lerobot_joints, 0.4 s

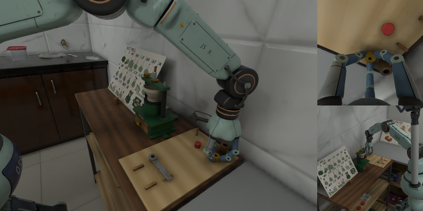R joints 24 59 59 4 54 -27, 576 -272 26, 0 0 -100, 100 1 0, 22, tips 0 -19 146, 16 10 146, -16 9 146. Torso joints 271. Base. Camera 196 -485 394, 51 73 -45, 83 -55 4
{"j1.pos": 24.2, "j2.pos": 59.1, "j3.pos": 59.4, "j4.pos": 4.2, "j5.pos": 53.9, "j6.pos": -26.9, "grip.pos": 15, "thumb_x.pos": 0.0, "thumb_y.pos": -19.1, "thumb_z.pos": 145.9, "index_x.pos": 16.0, "index_y.pos": 9.7, "index_z.pos": 146.0, "middle_x.pos": -16.5, "middle_y.pos": 9.0, "middle_z.pos": 145.7, "t1.pos": 270.6, "forward.pos": 0.0, "left.pos": 0.0, "turn_left.pos": 0.0}

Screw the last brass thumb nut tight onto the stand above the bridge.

{"j1.pos": 23.7, "j2.pos": 53.3, "j3.pos": 65.4, "j4.pos": 4.2, "j5.pos": 53.6, "j6.pos": -33.3, "grip.pos": 5, "thumb_x.pos": 0.0, "thumb_y.pos": -7.1, "thumb_z.pos": 140.6, "index_x.pos": 0.9, "index_y.pos": 0.3, "index_z.pos": 137.8, "middle_x.pos": -1.3, "middle_y.pos": 0.7, "middle_z.pos": 137.3, "t1.pos": 270.7, "forward.pos": 0.0, "left.pos": 0.0, "turn_left.pos": 0.0}
